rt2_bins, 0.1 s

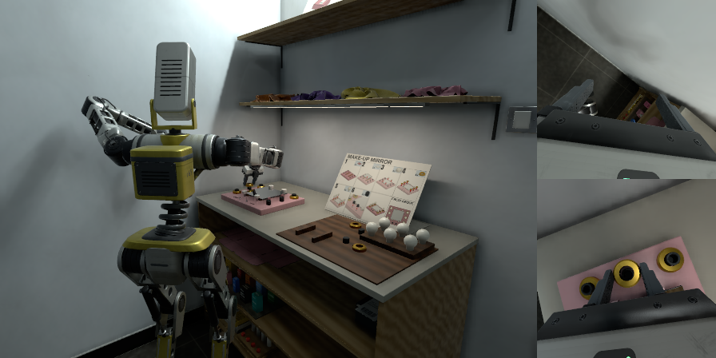R 676 -131 74, 40 33 -86, 63 -78 0, 47. L 393 286 169, 12 32 -94, 94 -34 0, 110. Base. Camera -1018 -482 493, 96 14 -22, 14 -99 -1

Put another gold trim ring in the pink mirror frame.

0 127 128 128 128 128 128 170 128 128 128 128 128 128 0 128 128 128
